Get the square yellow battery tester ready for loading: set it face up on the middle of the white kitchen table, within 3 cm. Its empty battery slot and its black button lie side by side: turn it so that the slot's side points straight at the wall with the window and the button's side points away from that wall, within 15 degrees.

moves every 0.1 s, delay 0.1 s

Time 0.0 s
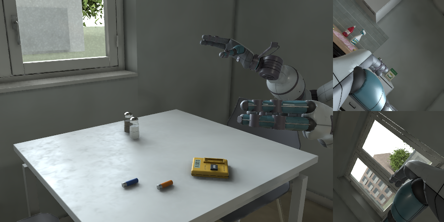C516 R550524570412490454460465585119t521486652i530630654m506630655e684598633 L543541396406502533532528590119t521513652i530370654m506370654e671641414

hold
Li499500500m500502500
Li497500500m500524498
Li494500500m500554482
Li493500499m502566454
Lm503548449
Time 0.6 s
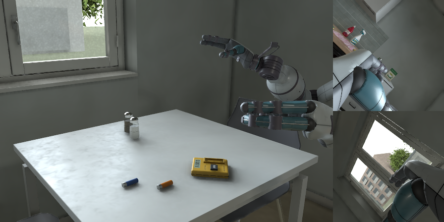C516 R550524570412490454460464585119t521486652i530630654m506630655e684598633 L543541396406502533532528590102t521514652i525371653m505412644e671641414

Lm502521463
hold
Lm500502492
Lm500500494
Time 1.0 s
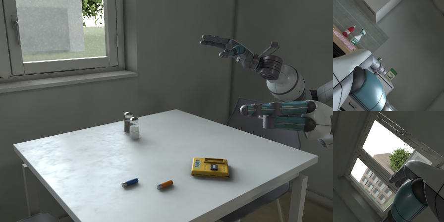C516 R550524570412490454460464585119t521486652i530630654m506630655e684598633 L543541396406502533532528590083t521514652i522375654m508446598e671641414

L500502503
L500504508498500500500
L499507514495500500500e510501500
L499509518491500500500e516500493
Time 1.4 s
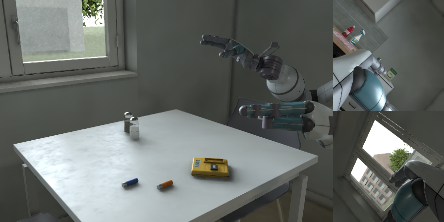C516 R550524570412490454460464585119t521486652i530630654m506630655e684598633 L543542398406503533532530590083t521514652i522375654m508446593e671642415

L499510519486500500500e519498487
L499509519482501500500
L498508519480501500500
L498508518480501500500
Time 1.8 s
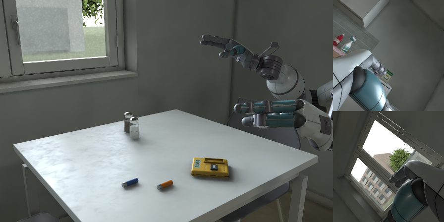C516 R550524570412490454460464585119t521486652i530630654m506630655e684598633 L543546406406509532532547582083t521514652i522375654m508446593e678641411

L499508518480502500500
L499509518480503500500
L499508518480503500500
L499508518480504499500
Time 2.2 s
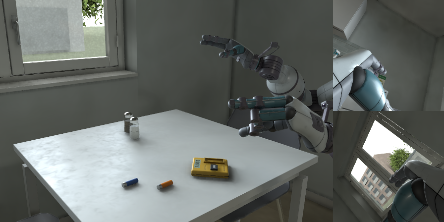C516 R550524570412490454460464584119t521486652i530630654m506630655e684598633 L542550413406518530534568565083t521514652i522375654m508446593e684638402

L499508518480504499500
L499508518480504499500e508478457
L499508518481505499500e506476457
L498508518481506499500e503473456
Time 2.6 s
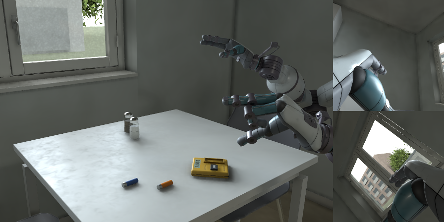C516 R550524570412490454460464584119t521486652i530630654m506630655e684598633 L542553420408528528537583542083t521514652i522375654m508446593e688632388

L498509518481506499500e500471456
L498509518480506499500e497468455
L499508518480506499500e495465455
L499508518481507498500e492462456
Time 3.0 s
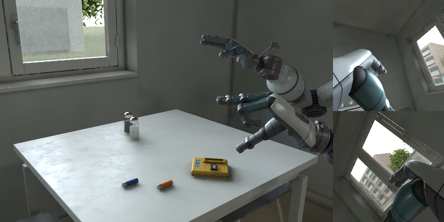C516 R550524570412490454460464584119t521486652i530630654m506630655e684598633 L541557427410536526541590515083t521514652i522375654m508446593e688621371

L499508518481508498500e489458456
L498509518481508498500e486454456
L498509519481508498500e482451458
L498509519482508498500e480447460
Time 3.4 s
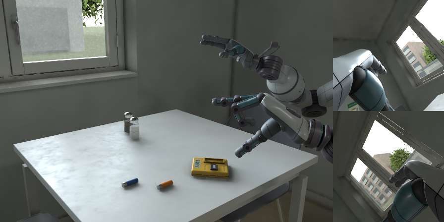C516 R550524570412490454460464584119t521486652i530630654m506630655e684598633 L541561434414545524543589487083t521514652i522375654m508446593e684605354

L499508518482509498500e478444463
L499509518482509498500e475441466
L499510518482510497500e472439470
L498510518482510497500e470437474
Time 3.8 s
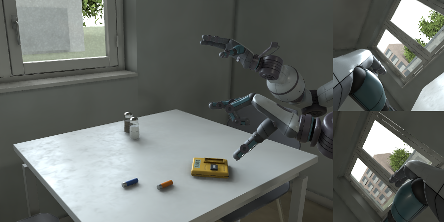C516 R550524570412490454460464585119t521486652i530630654m506630655e684598633 L540565441418553521542581460083t521514652i522375654m508446593e676584340

L498509518483510497500e468436479
L498509517483510497500
L499510517483511497500
L498510518483512497500
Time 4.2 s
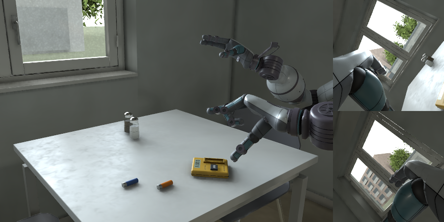C516 R550524570412490454460464585119t521486652i530630654m506630655e684598633 L540569448423561518537567436083t521514652i522375654m508446593e663560331

L498511518483512497500
L498511517484512496500
L499511517484512496500
L498511517484512496500
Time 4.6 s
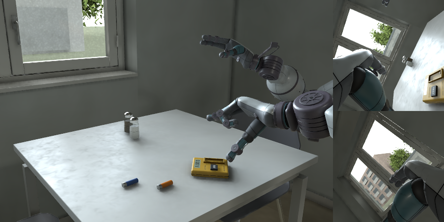C516 R550524570412490454460464585119t521486652i530630654m506630655e684598633 L539574455428568516527549417083t521514652i522375654m508446593e650538330

L498511517484512497500
L498512517485513496500
L498512516485514496500
L498512515486514496500
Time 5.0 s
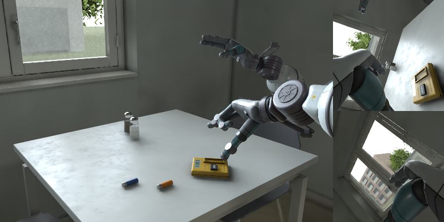C516 R550524570412490454460464585119t521486652i530630654m506630655e684598633 L539579461434574513514528405083t521514652i522375654m508446593e638528333

L498513514486513496500
L499513514487513496500
L499514514488512496500
L499515513490511496500
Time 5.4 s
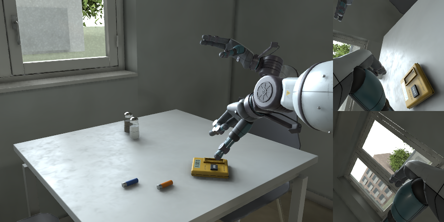C516 R550524570412490454460464585119t521486652i530630654m506630655e684598633 L539584467440580510496510401083t521514652i522375654m508446593e626521339

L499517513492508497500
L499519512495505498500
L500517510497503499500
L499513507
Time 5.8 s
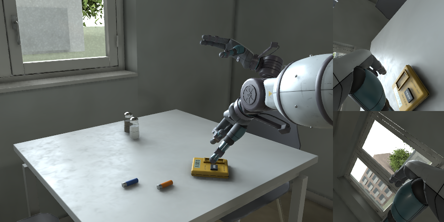C516 R550524570412490454460465585119t521486652i530630654m506630655e684598633 L538592472444583508486500401083t521514652i522375654m508446593e616515346

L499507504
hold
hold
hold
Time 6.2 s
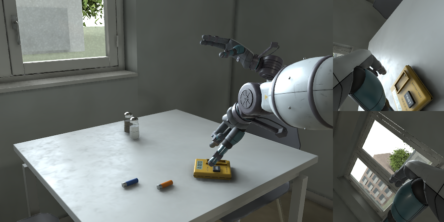C516 R550524570412490454460464585119t521486652i530630654m506630655e684598633 L538594473444583508485499401083t521514652i522375654m508446593e613514349

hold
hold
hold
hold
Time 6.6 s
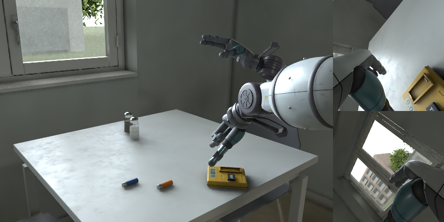C516 R550524570412490454460464585119t521486652i530630654m506630655e684598633 L538594473444583508485500401083t521514652i522375654m508446593e613514349

L503500496
L507500490
L512500481
L515502476
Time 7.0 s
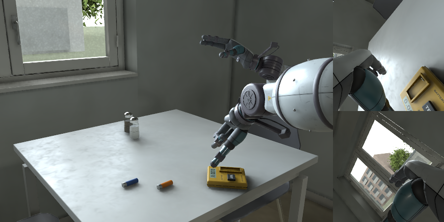C516 R549524570412490454460465584119t521486652i530630654m506630655e684598633 L540594471444583508486500401083t521514652i522375654m508446593e615515347

L515508477
L511515483
L506517491
L502514497
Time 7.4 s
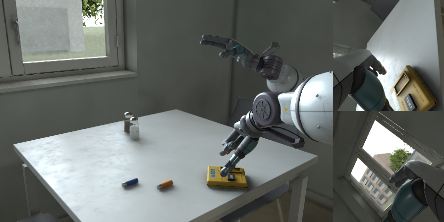C516 R550523570412490454460464584119t521486652i530630654m506630655e685598633 L545598463444583508485500401083t521514652i522375654m508446593e624520340

hold
L500502500
hold
hold
hold
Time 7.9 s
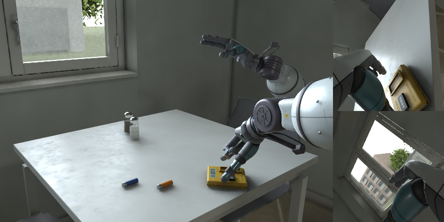C516 R550524570412490454460464584119t521486652i530630654m506630655e684598633 L545601462444583508485500401083t521514652i522375654m508446593e625521340

L500501500
L500502498
L501504497
L501505496
L501505496
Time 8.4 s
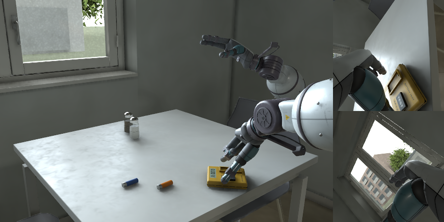C516 R550524570412490454460464585119t521486652i530630654m506630655e684598633 L546602462444583508485500401083t521514652i522375654m508446593e625521340

L501505497
L501506497
L501506498
L500506498
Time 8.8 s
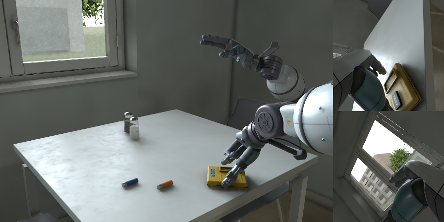C516 R550524570412490454460464585119t521486652i530630654m506630655e684598633 L546604460444583508485500401083t521514652i522375654m508446593e626522339

L500506499
L500506499
L500506500
L500506500
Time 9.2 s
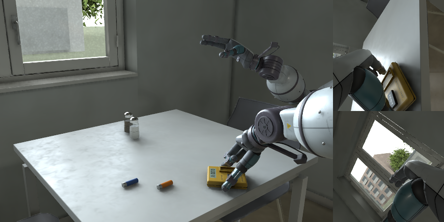C516 R550524570412490454460464585119t521486652i530630654m506630655e684598633 L546606460444583508485500401083t521514652i522375654m508446593e626522339

L500506500
L500505500
L500500500i500495498
Li501494498
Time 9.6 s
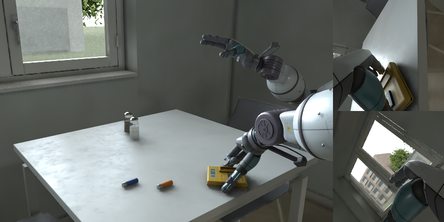C516 R550523570412490454460464585119t521486652i530630654m506630655e684598633 L546608460444583508485500401084t520514652i521375654m508446593e625522340

Li501493498
hold
Li500494498
Li500499500
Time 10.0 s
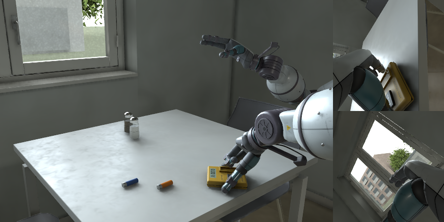C516 R550524570412490454460464585119t521486652i530630654m506630655e684598633 L546607460444583508485500401087t521514652i522368652m508446593e625522340

Lt502499501i500502501
L500498499i500503501
L500497499
hold
Lt499500500
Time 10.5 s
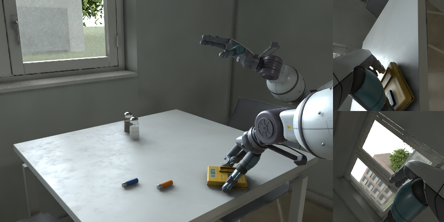C516 R550524570412490454460464585119t521486652i530630654m506630655e684598633 L546607460444583508485500401084t522513652i522372653m508446593e626522339

hold
Lt499501500
hold
Lt500497501i500503501
Lt500493501i500507501
Lt500490501i500510501
Lt500489500i500510500
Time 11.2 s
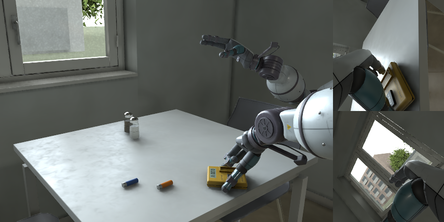C516 R550524570412490454460464585119t521486652i530630654m506630655e684598633 L546607460444583508485500401079t522510653i522377655m508446593e626522339

Lt500489500i500510500
Lt500497501i500501501
Lt500490502i500509502m500500497
Lt501481502i501519501m500501496
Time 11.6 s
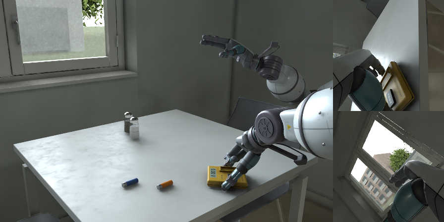C516 R550524570412490454460464585119t521486652i530630654m506630655e684598633 L546607460444583508485500401066t521502653i522385655m508446593e626522339

L499500500t501476502i502524501m501500496
Lt501476501m501500496
Li502522500m500500496
Li501523500m500500496
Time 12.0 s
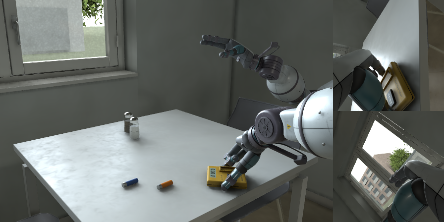C516 R550524570412490454460464585119t521486652i530630654m506630655e684598633 L546606460444583508485500401064t521501654i522386656m509446588e626522339

Lm500500496
L500500501
L500496501m500500496
L500490501
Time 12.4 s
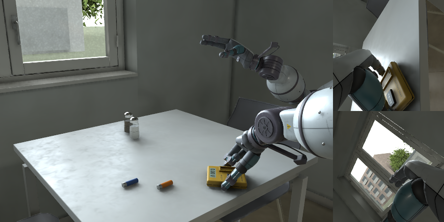C516 R550524570412490454460464585119t521486652i530630654m506630655e684598633 L546606460444583508485499401064t521500654i521386655m509446583e625522339

L495483506501497500500
L490479513500495500500m500499498
L481481524500491499500e471485518
L474486533500487499500e460483527
